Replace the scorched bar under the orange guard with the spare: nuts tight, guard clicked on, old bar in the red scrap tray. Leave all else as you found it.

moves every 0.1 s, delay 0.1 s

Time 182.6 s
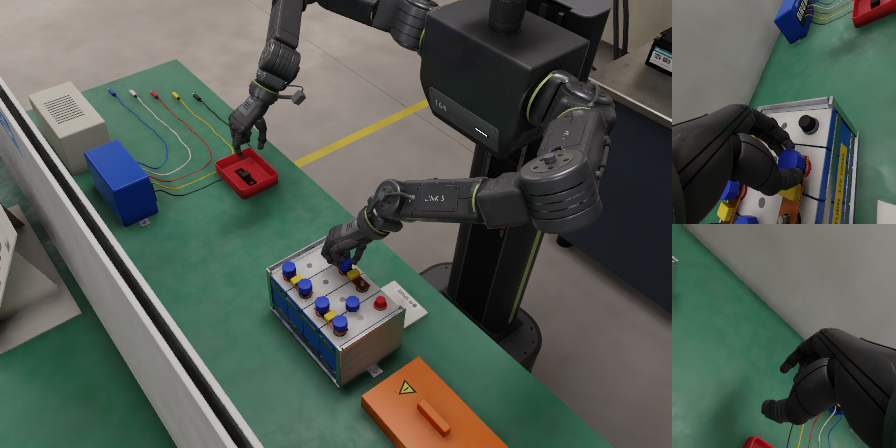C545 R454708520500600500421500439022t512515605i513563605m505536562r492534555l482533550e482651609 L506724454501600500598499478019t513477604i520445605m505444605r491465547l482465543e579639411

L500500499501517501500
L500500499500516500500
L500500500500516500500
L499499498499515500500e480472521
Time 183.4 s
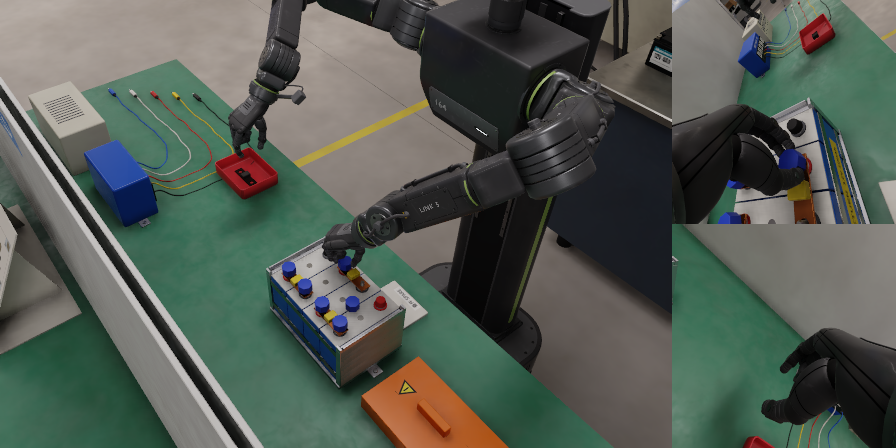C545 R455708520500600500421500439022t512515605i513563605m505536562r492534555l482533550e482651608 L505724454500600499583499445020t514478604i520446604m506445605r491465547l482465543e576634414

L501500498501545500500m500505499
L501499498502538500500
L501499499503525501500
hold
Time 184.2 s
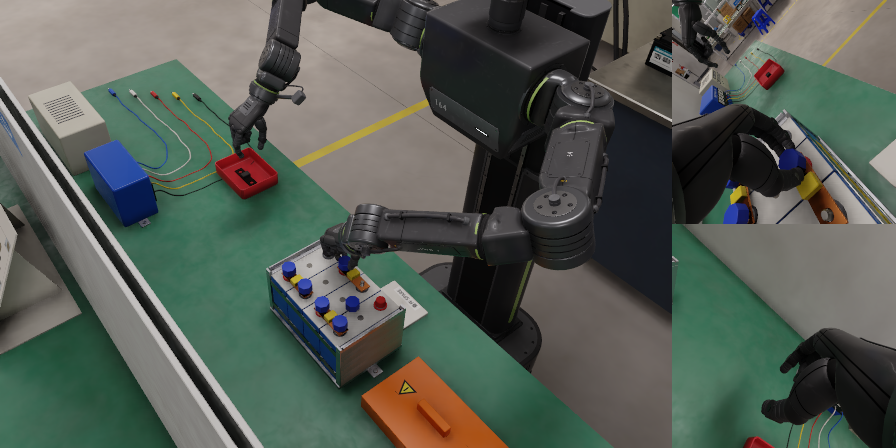C545 R454708520500600500421500439022t512515605i513563605m505536562r492534555l482533550e482651609 L506724454500600500552500415020t514477604i520445605m506444606r491464547l482465543e581655408

L500500500500525500500t497477492i499508498m499510496r500500501
L500500500500535500500t499468486i498513496m499515493
L499500500500540500500t499468485i498514495m499516492e473514512
L499500500500541500500t499467485i498515495m499518492r500499499
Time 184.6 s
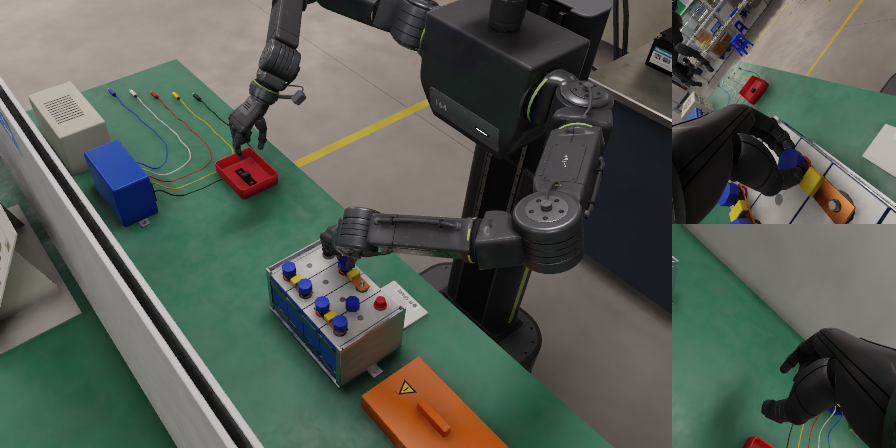C545 R455708520500600500421500439022t512515605i513563605m505536562r492534555l482533550e482651608 L506724454500600500524500403018t514476604i520446605m506444605r491464548l482465543e576659410

L499499500500542499500
L499499501500542499500e467502519
L499500501500542499500e462490523
Re499497498 L500500501500542499500e461481526
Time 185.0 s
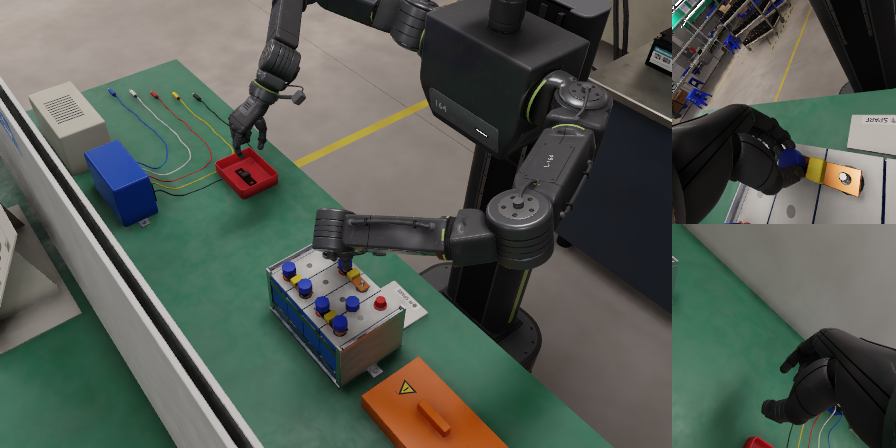C545 R454708520500600500421500439022t512515605i513563605m505536562r492534555l482533550e482651609 L506724454500600500479500402018t515475604i520446605m505445605r491464547l482465543e567660415

L500499501500540500500e461471529
L500499501500530500500e469474525
Lt495468484m500516493
hold
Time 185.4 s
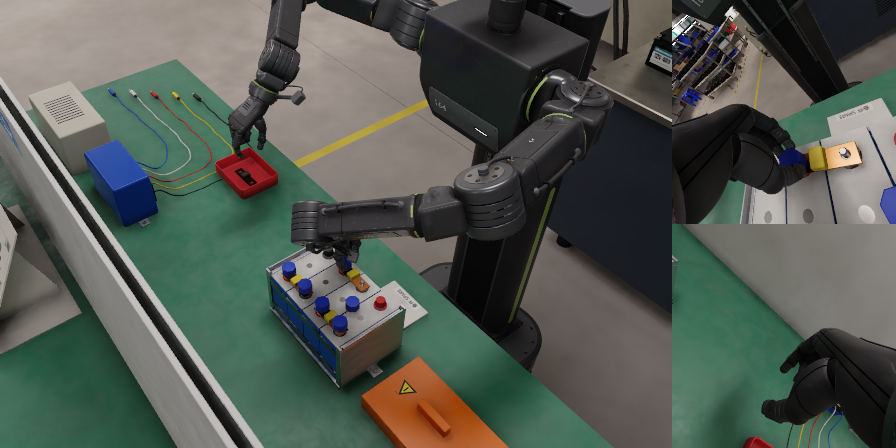C545 R454708520500600500421500439022t512515605i513563605m505536562r492534555l482533550e482651609 L505724454500600500447500415017t519475604i520445605m505446605r491464547l482465543e557652422

Lt492468484
hold
Lt491468484
Lt496475490i498512496m499512495
L501499500500501500500t496491498i499504499m500504499
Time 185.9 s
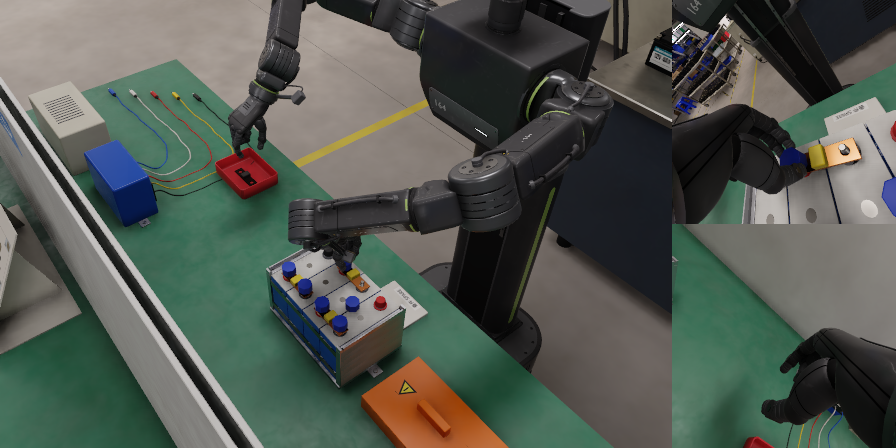C545 R454708520500600500421500439022t512515605i513563605m505536562r492534555l482533550e482651609 L505724454500600500445500416018t519476604i520445605m505445606r491464547l482465543e557651423

Lt500501500i500499500m500499500
L501498500t500501500i500499500
Lt499502500i500499500m500498500
L502498500t499502500i500498500m500498500
L502496500t498506500i500495500m500494500r500501501l500500501
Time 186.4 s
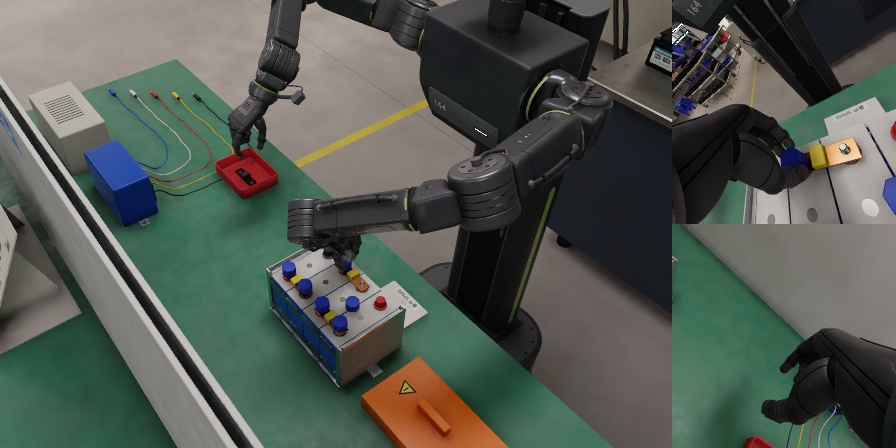C545 R454708520500600500421500439022t512515605i513563605m505536562r492534555l482533550e482651609 L505723454500600500445500417023t519478604i520442605m505443606r491464547l482465543e556651423

L502489499500495500500t495509500i500492500m500492500r500500503l500501503
L502482496500488500500t495507500i500495500m500494499r500501503
L503479485500473500500t496503500r500502506l501502504e523485484
L505480473500458500500
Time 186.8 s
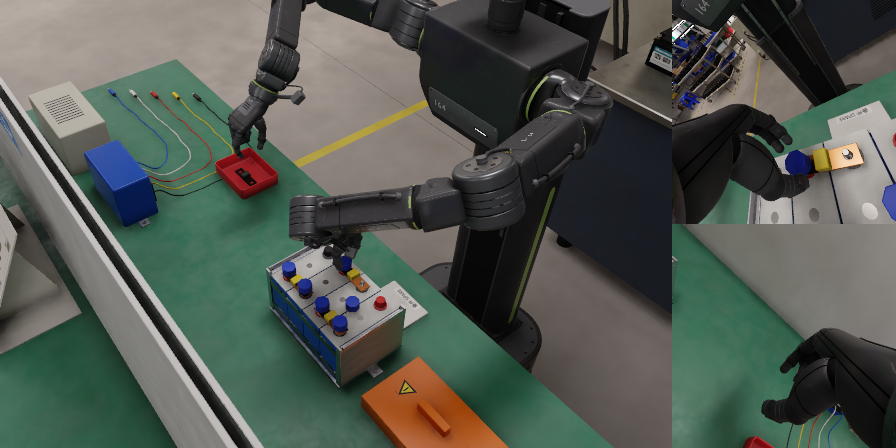C545 R454708520500600500421500439022t512515605i513563605m505536562r492534555l482533550e482651609 L505719453500600500454500411037t514486604i520436605m505436605r492465551l482466546e560649421

L506485462500446500500t498500500r500500503l500500502e551493468
L508490457501441500500r500500502l500500501e559503466
L508495455501440500500l500500501e560506470
L507500457501442501500l500500501e556507476
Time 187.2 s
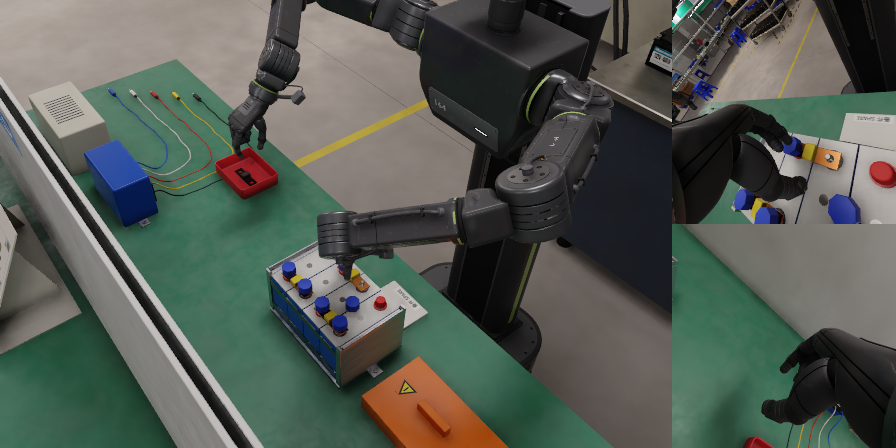C545 R454708520500600500421500439022t512515605i513563605m505536562r492534555l482533550e482651609 L507715440501600500513500401038t513486604i520436605m505436605r492466554l482467549e576647410

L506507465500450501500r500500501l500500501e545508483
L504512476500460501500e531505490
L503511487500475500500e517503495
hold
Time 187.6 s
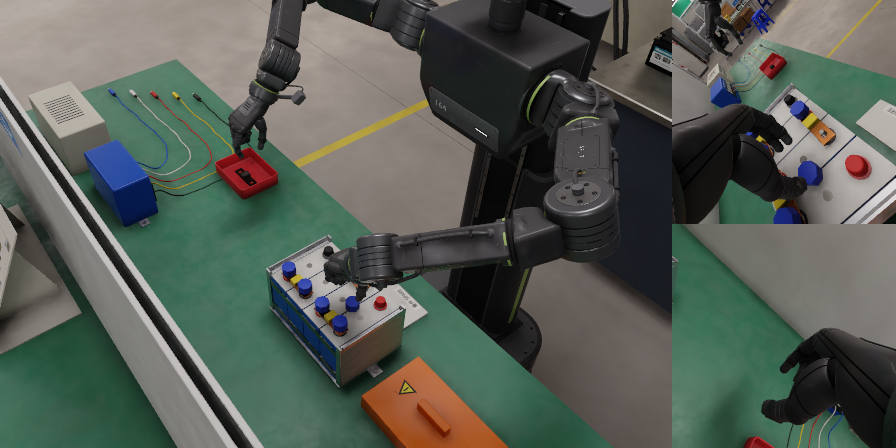C545 R455708520500600500421500439022t512515605i513563605m505536562r492534555l482533550e482651609 L508718431500600500557500418038t513486604i520436605m505436605r492466555l482467550e588649406

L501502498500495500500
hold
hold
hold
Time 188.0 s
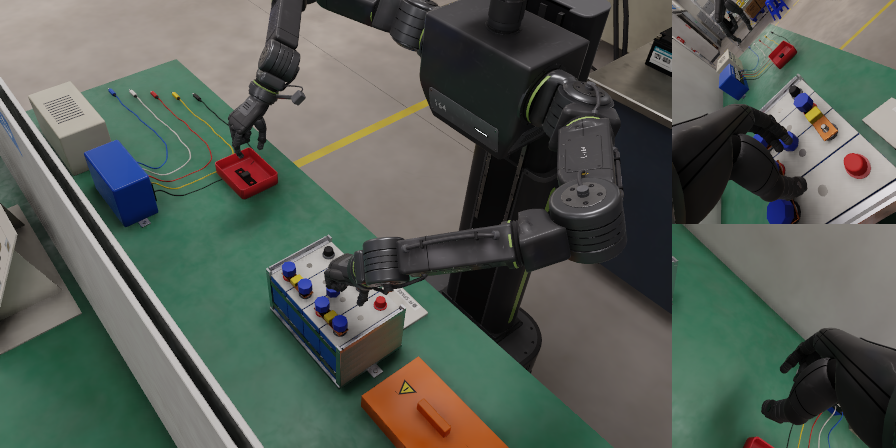C545 R454708520500600500421500439022t512515605i513563605m505536562r492534555l482533550e482651609 L508719430500600500561500421038t513486604i520436605m505436605r492466555l482467550e589649406

hold
hold
L501500501
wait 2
L494497508
L487495515500500501500
L479497523
L475502527
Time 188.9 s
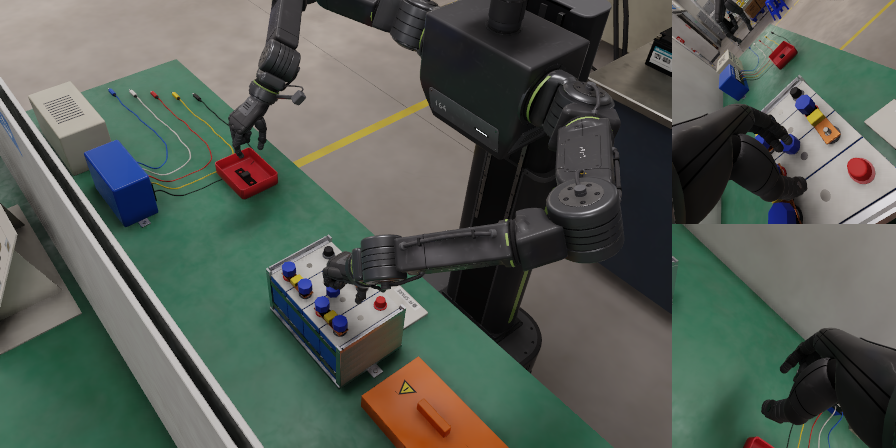C545 R454708520500600500421500439022t512515605i513563605m505536562r492534555l482533550e482651609 L506718433500600500561500421038t513486604i520436605m505436605r492466555l482467550e586649407

L480511522e475506508
L488518514e481509506
L496520505e490510503
L500517502e493508502
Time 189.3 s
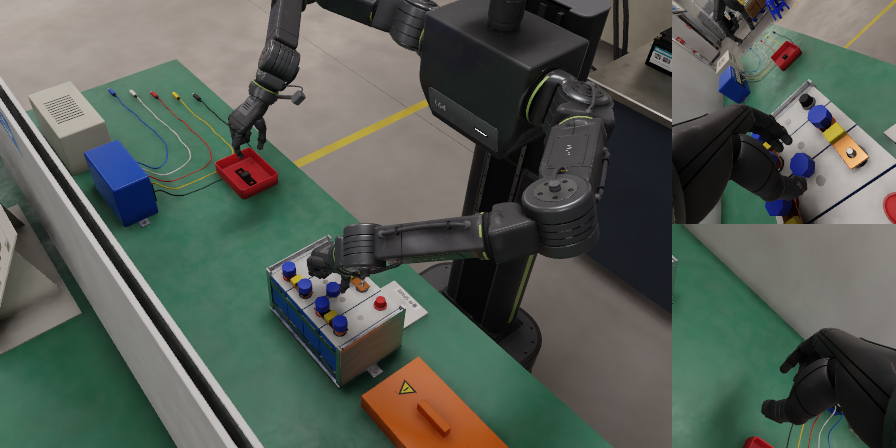C545 R454708520500600500421500439022t512515605i513563605m505536562r492534555l482533550e482651609 L499722439500600500561500421038t513486604i520436605m505436605r492466555l482467550e579651409

Le496506501
hold
hold
hold
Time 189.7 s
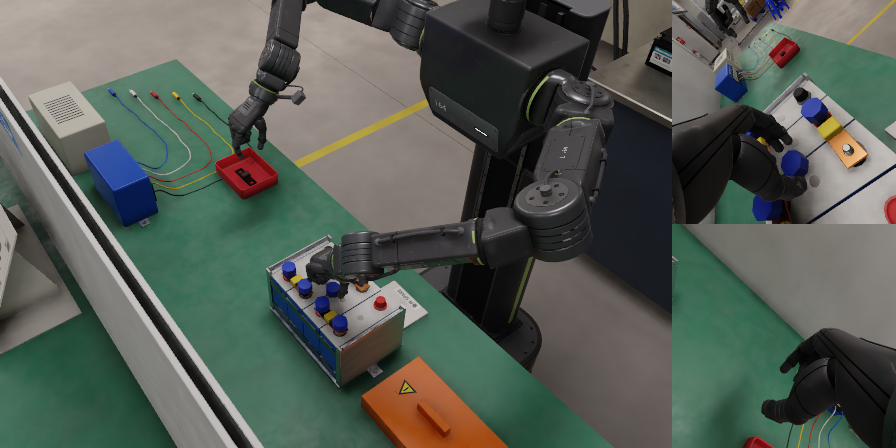C545 R454708520500600500421500439022t512515605i513563605m505536562r492534555l482533550e482651609 L499725440500600500561500421038t513486604i520436605m505436605r492466555l482467550e579652409

hold
L502500500t500495500i500505500m500504500
hold
Lt500495500i500505500m500505500
Lt500496500i500505500m500504500
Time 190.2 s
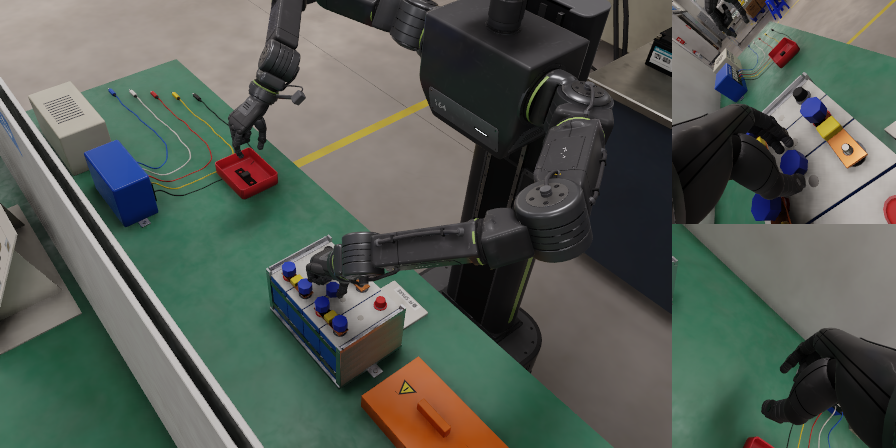C545 R454708520500600500421500439022t512515605i513563605m505536562r492534555l482533550e482651609 L499726440500600500561500421029t513482605i520441605m505440605r492466555l482467550e579652409

L501499500t500496500i500505500m500504500
Lt500496500i500506500m500504500
Lt500495500i500506500m500504500
Lt500501500i500501500m500505500
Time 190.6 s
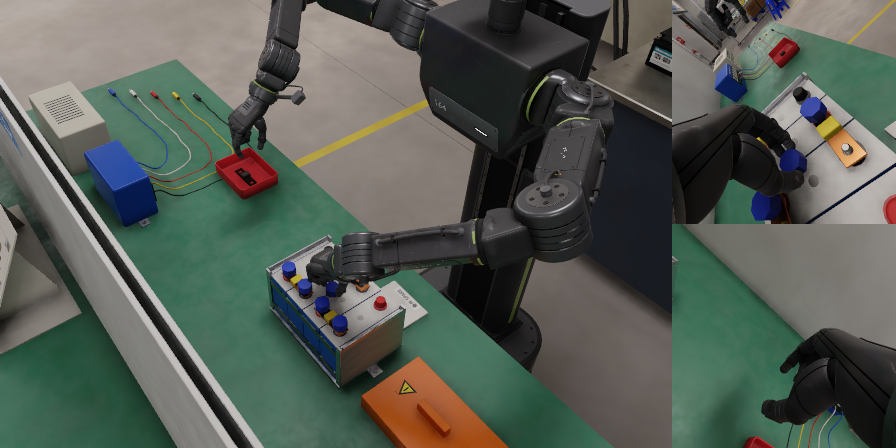C545 R454708520500600500421500439022t512515605i513563605m505536562r492534555l482533550e482651609 L499726439500600500561500421022t512479605i521445606m505444605r492466555l482467550e579652409

Lt500496499i499503499m500501500
Lt501489497i499505498m500502498r500500499l501500499
Lt501484496i499507498m500504498r500500497l501500498
hold
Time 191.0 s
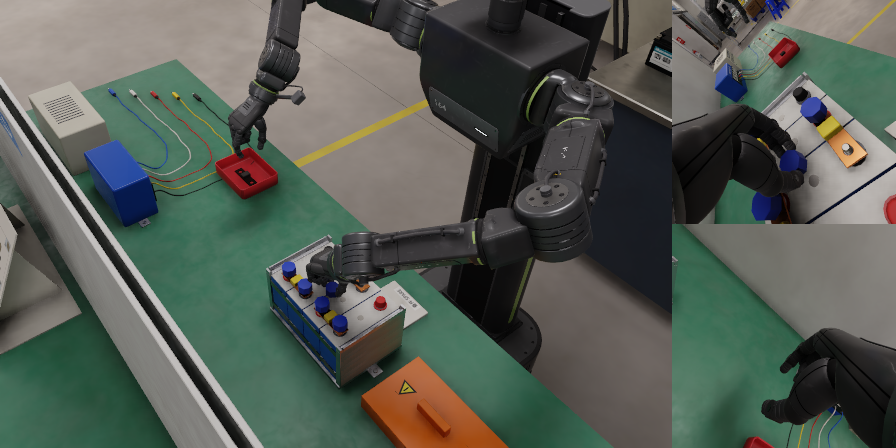C545 R454708520500600500421500439022t512515605i513563605m505536562r492534555l482533550e482651609 L499726439500600500561500421020t512478604i520446605m505444605r492466554l482467549e579652409

L501495500i499507498m500506498l501500498
L501486500i498508498r500500498l500500498
L501478500500492500500r500500498
L502476500500477500500t502486496m499507498r500500498l500500498
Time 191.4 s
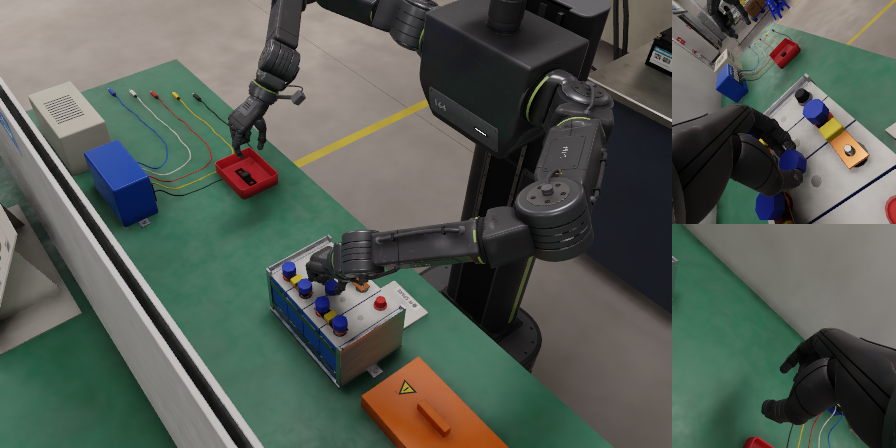C545 R454708520500600500421500439022t512515605i513563605m505536562r492534555l482533550e482651609 L499723439500600500562500422020t512478604i520446606m506444605r492466552l482467546e579650409

L503479501500467500500t502485496r500500498
L503484502501466500500r500500498l500499498
L503489502501471501500i499509497r500500498
L503493502501474500500
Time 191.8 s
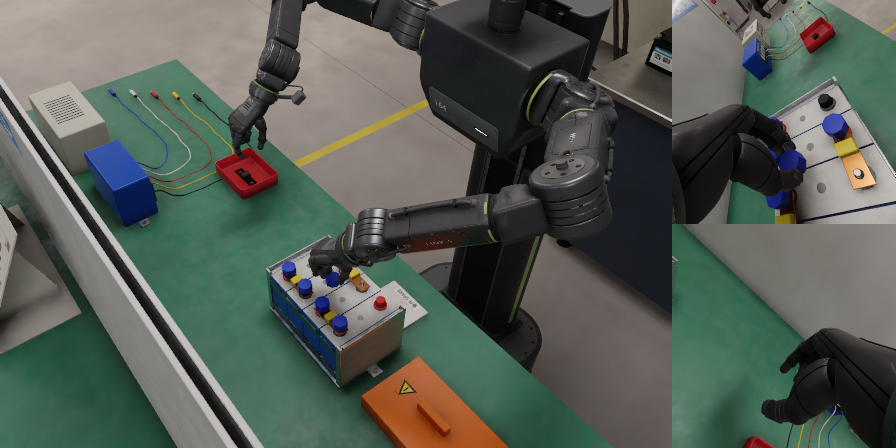C545 R454708520500600500421500439022t512515605i513563605m505536562r492534555l482533550e482651609 L500717440500600500585500447020t512478604i520446606m505445605r492466549l482466544e582638410

L503494501500476500500e485453524
L504494500500476500500r500499499l500499499e485458524
L506495501500476500500e492472517
L506495502500476500500e504494501
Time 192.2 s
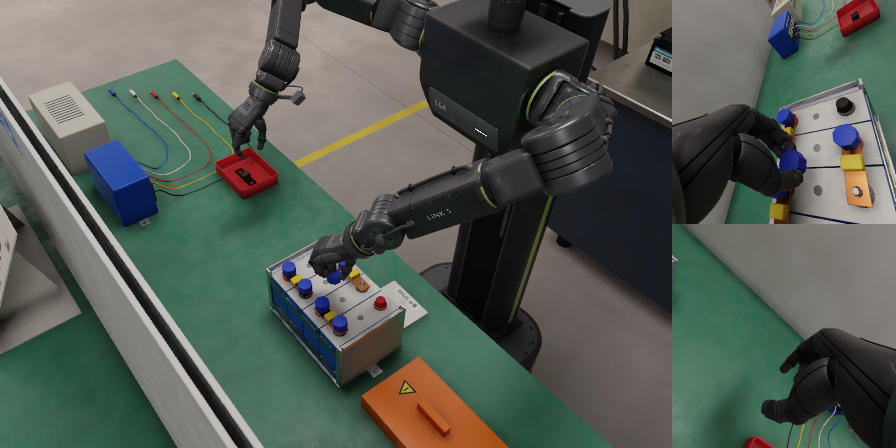C545 R454708520500600500421500439022t512515605i513563605m505536562r492534555l482533550e482651609 L501716440500600500596500471019t512478604i520447605m505445605r492465548l482465543e578624417

L505496502501476500500e513515487
L504496501500475501500i499508498r499499499e518527480
L504496500500474502500e516531481
L505495500499467501500e511533484
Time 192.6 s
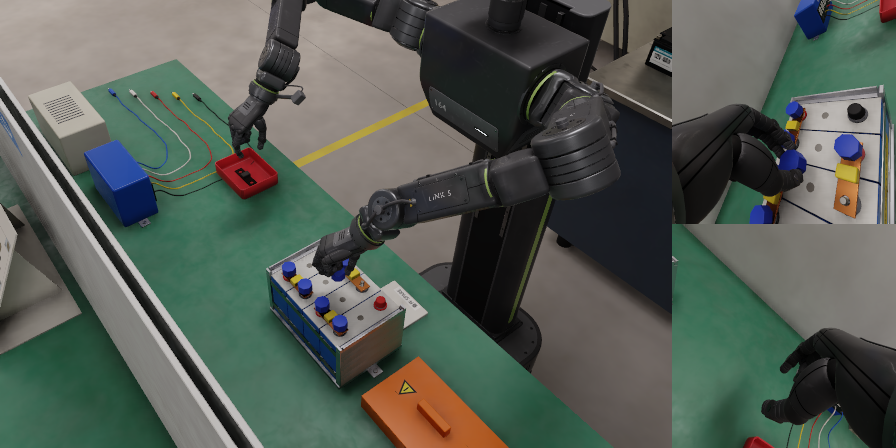C545 R454708520500600500421500439022t512515605i513563605m505536562r492534555l482533550e482651609 L502715440501600500600499496019t512478604i520447606m505445605r491465547l482465543e582630412

L508495501499455501500e500527491
L511495502500444501500e487518499
L512495503500437501500e471505510
L513496504500434501500e460492520
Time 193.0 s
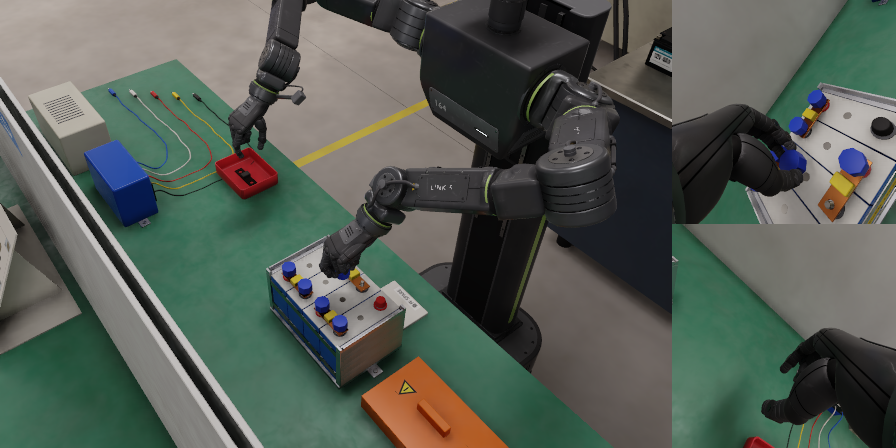C545 R454708520500600500421500439022t512515605i513563605m505536562r492534555l482533550e482651609 L505714441501600501588499548019t512478604i521447606m505445605r491464547l482465543e581637411

L514497504499434501500e450476534
L514498504498433500500e445461549
L515499503498433500500e446457558
L515499503498432499500e452463559
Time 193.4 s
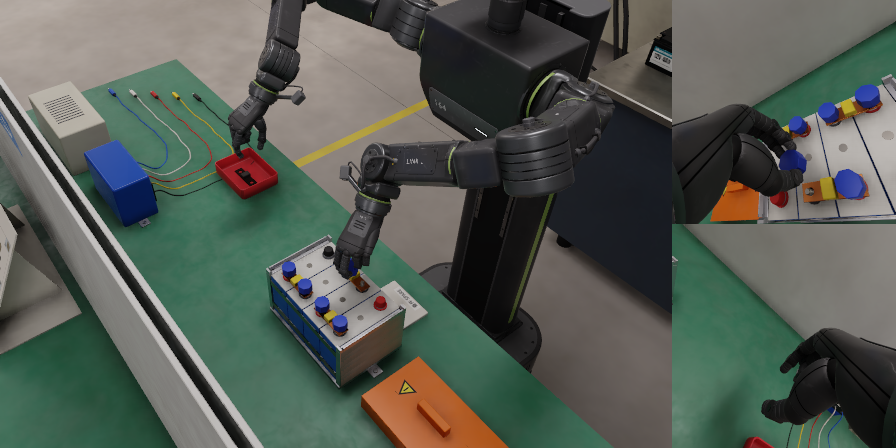C545 R454708520500600500421500439022t512515605i513563605m505536562r492534555l482533550e482651609 L509714442500600501535499594019t512478604i521447606m505445605r491464547l482465543e565628423

L515500502498432499500e459473556
L514502502499432499500e464484550
L511506502499433500500e469496540
L508511502500444500500e474504531
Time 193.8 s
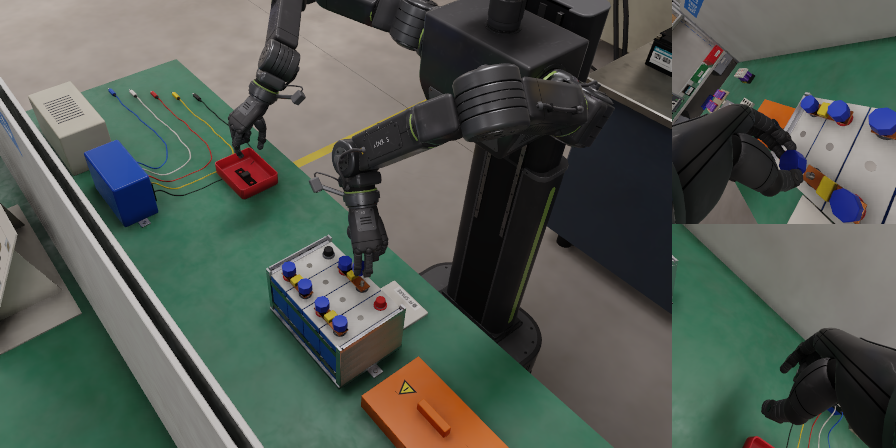C545 R454708520500600500421500439022t512515605i513563605m505536562r492534555l482533550e482651608 L513715443500600500463500593019t512478604i521447606m505445605r491464547l482465543e554621439

L504516502500464500500
L502516501500482500500
hold
L502505500
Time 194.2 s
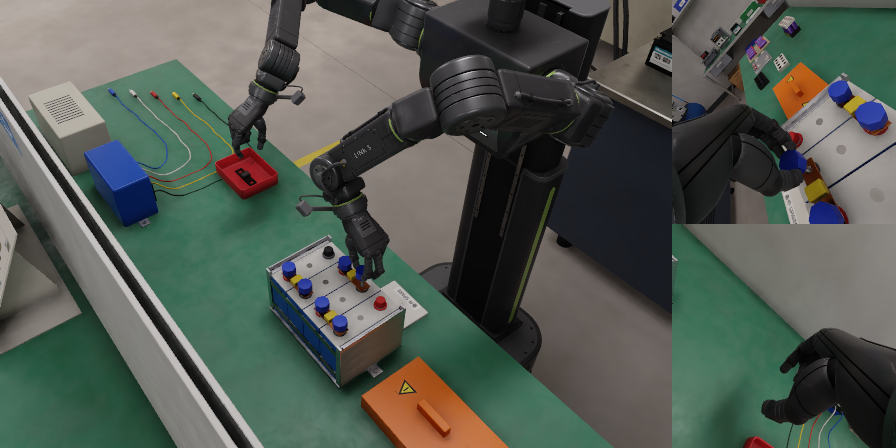C545 R454708520500600500421500439022t512515605i513563605m505536562r492534555l482533550e482651608 L514719443501600500436501577019t512478604i521447606m505445605r491464547l482465543e549624443

hold
hold
hold
L501501500500500501500
L501503499
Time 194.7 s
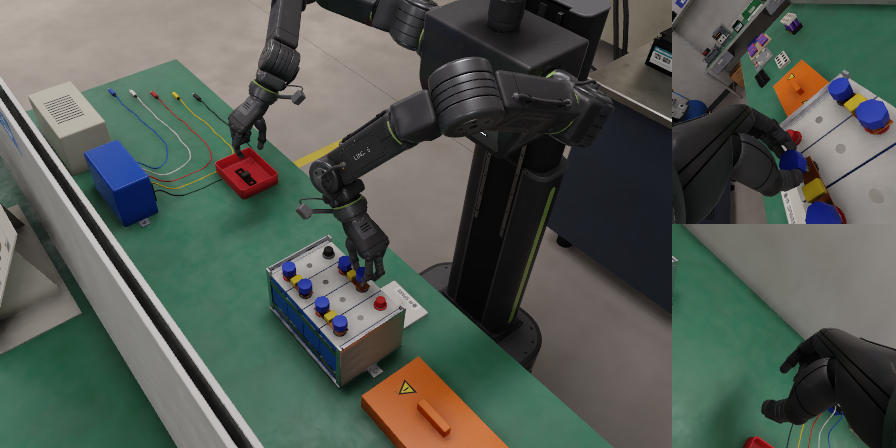C545 R454708520500600500421500439022t512515605i513563605m505536562r492534555l482533550e482651609 L514720443500600500436500577019t512478604i521447606m505445605r491464547l482465543e549624443

L502504499
L502505499
L502505500
L501506500
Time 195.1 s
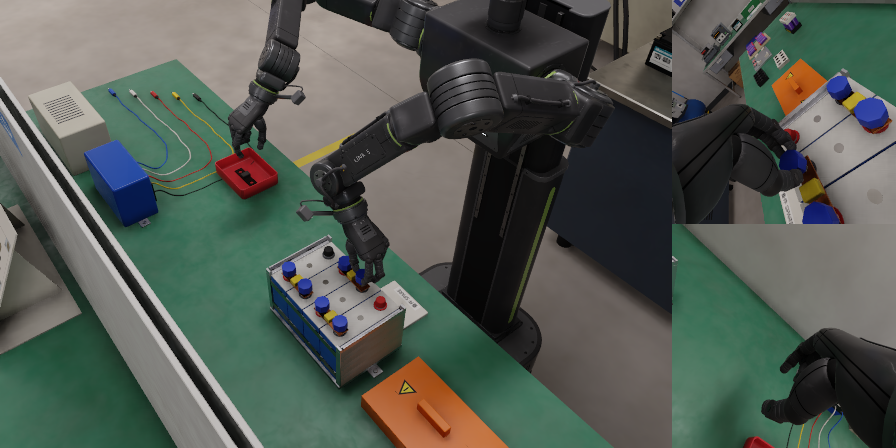C545 R454708520500600500421500439022t512515605i513563605m505536562r492534555l482533550e482651609 L514721443500600500436500577019t512478604i521447606m505445605r491464547l482465543e548625443

hold
hold
hold
L501501500500523500500e505498494
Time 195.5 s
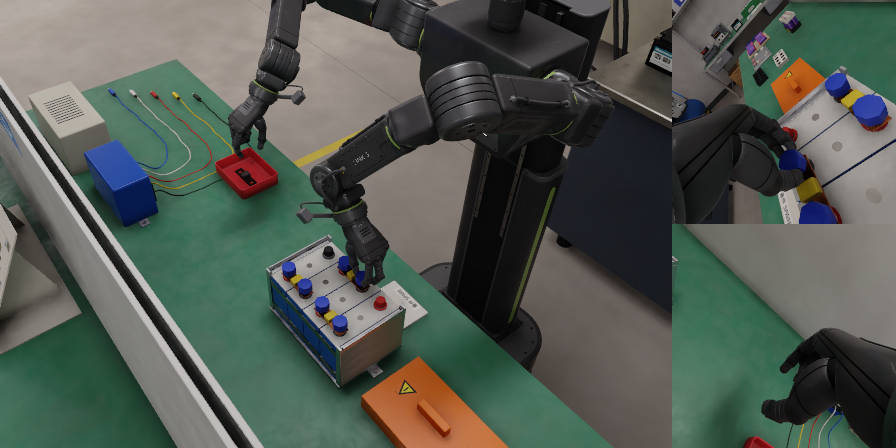C545 R454708520500600500421500439022t512515605i513563605m505536562r492534555l482533550e482651609 L514722443500600500436500577019t512478604i521447606m505445605r491464547l482465543e548626443

L501501500500546500500
L501501500501564500500e520493478
L501500500501572500500e530503460
L500500500501575500500e537507453
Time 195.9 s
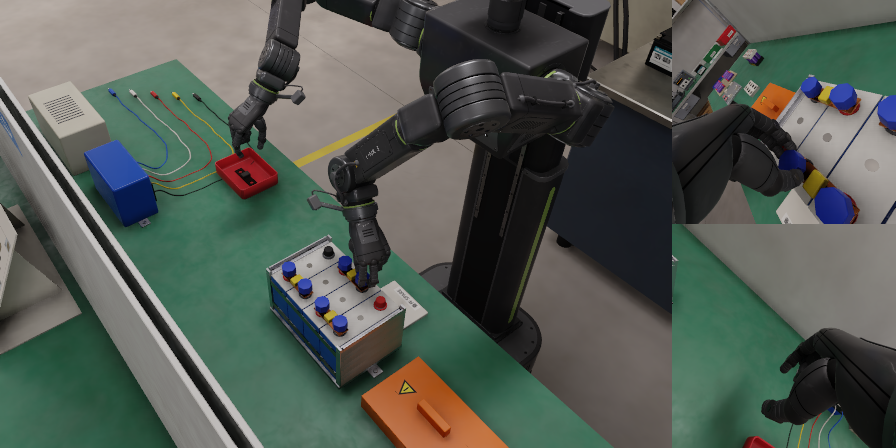C545 R454708520500600500421500439022t512515605i513563605m505536562r492534555l482533550e482651608 L514722443500600500486500599019t513478605i521447606m505445605r491464547l482465543e553624438

L500501501500576501500e543509450
L500501502500576501500e553519445
L501501503500576501500e565532439
L501500502500576501500e575543440
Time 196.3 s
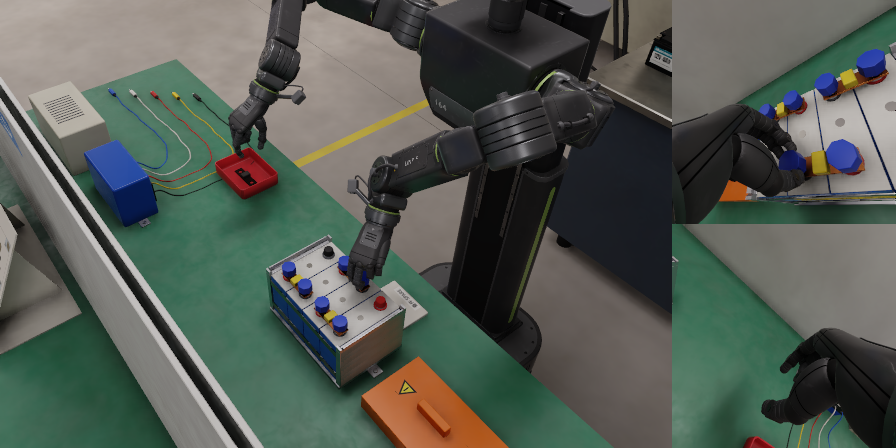C545 R454708520500600500421500439022t512515605i513563605m505536562r492534555l482533550e482651608 L513723443501600501562498578019t513479605i520448605m505446605r491464547l482465543e568628421

L502500501500576501500e577546449
L502501500500576501500e568540463
L503501500500574502500e549522479
L502500500501563503500
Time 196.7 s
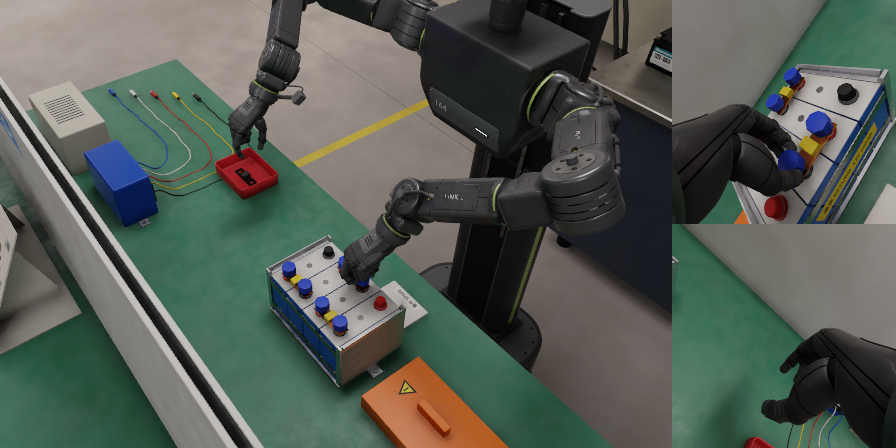C545 R454708520500600500421500439022t512515605i513563605m505536562r492534555l482533550e482651609 L514723444504600500600496508019t513478604i521447606m505445605r491464547l482465543e588640407

L501500500501549503500e500479506
L500500500501538503500t501486496i498508497m501508497e489476510
L499500499500532503500
L499500500500533502500e508528491
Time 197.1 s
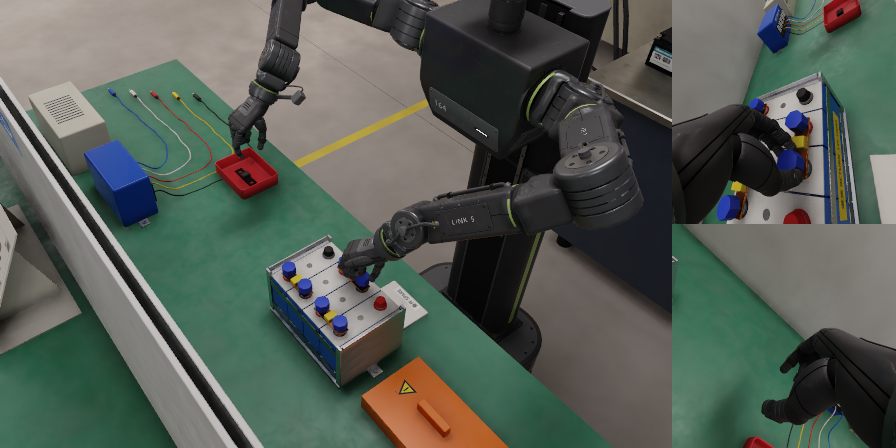C545 R454708520500600500421500439022t512515605i513563605m505536562r492534555l482533550e482651609 L514723444502600500592498460019t512478604i520448605m505445605r491464547l482465543e588634409

L500500499500543501500
L501500499501555500500m500505498
L502500499502566500500
L502500500503572501500
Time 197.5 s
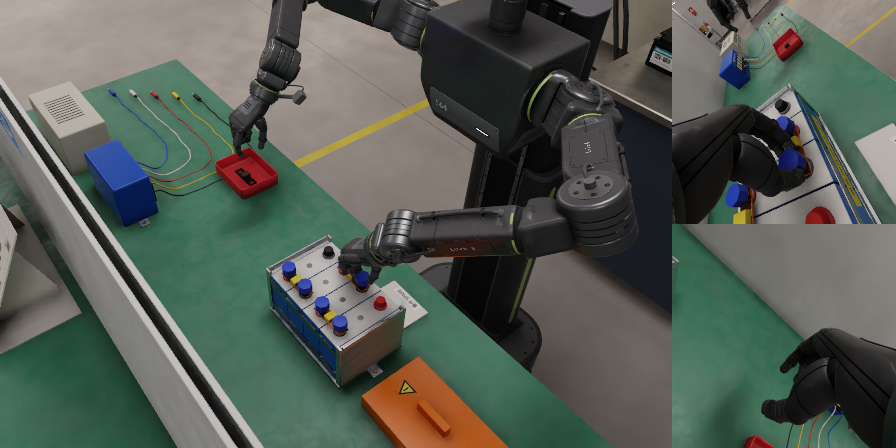C545 R455707520500600500421500439022t512515605i513563605m505536562r492534555l482533550e482651608 L514723443503600497560496420019t514478604i520447605m506445604r491464547l482465543e590650405

L502500501504575501500e457528511
L502500501503576500500t498485496e445510520
L501500501502576500500e436490528
L501500502502574500500e431465539
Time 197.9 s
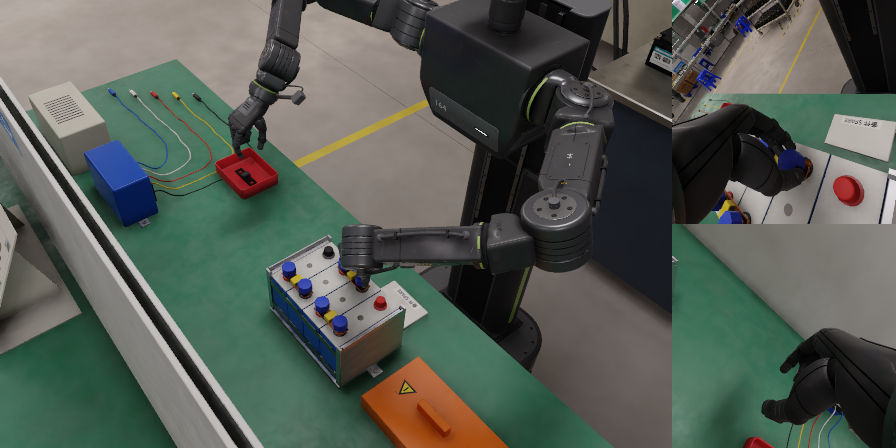C545 R454708519500600500421500439022t512515605i513563605m505536562r492534555l482533550e482651608 L514723443500600498483499401019t513478604i520447605m506445604r491464547l482465543e576655410

L501499501501556500500e444463536
hold
hold
hold
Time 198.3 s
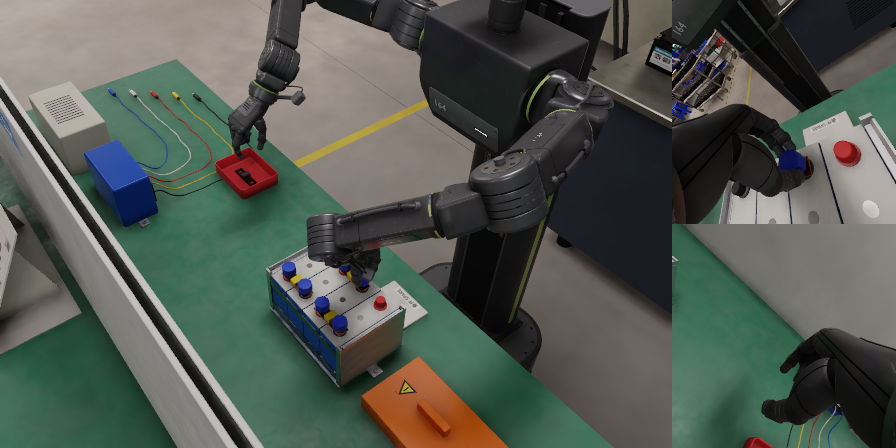C545 R454708520500600500421500439022t512515605i513563605m505536562r492534555l482533550e482651609 L514723443500600499440499420019t514478604i520447605m506446604r491464547l482465543e563646418

hold
hold
L500499501t498487497i499505499m500504499
L500498501500497500500t499495499i500502499m500502499
L500496501500478500500t500501500i500499500m500499500
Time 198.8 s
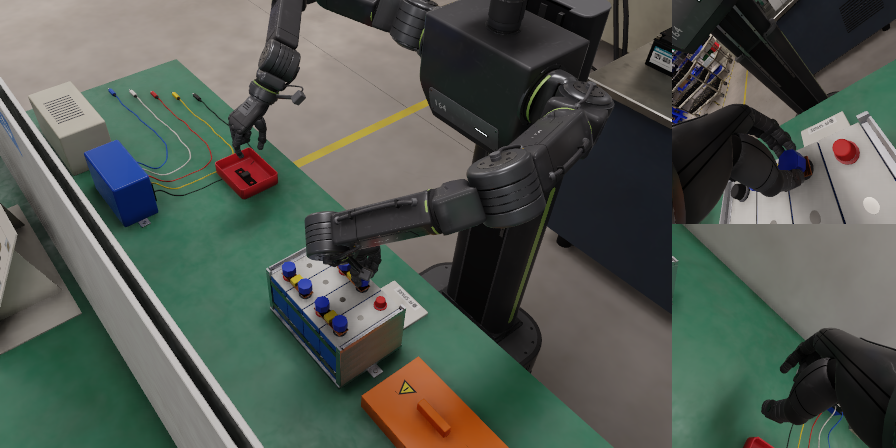C545 R454708520500600500421500439022t512515605i513563605m505536562r492534555l482533550e482651609 L514723443500600499439499421020t513478604i520447605m506445605r491464547l482465543e563645419

L500494500500456500500e531505479
L500494500501438500500t500502500i499499500m500498500e551513469
L501495499501429501500t500502500i499498500m500498500e561517467
L501497499501426501500t500504500i500495500m500496500r500500501l500500501e561507473
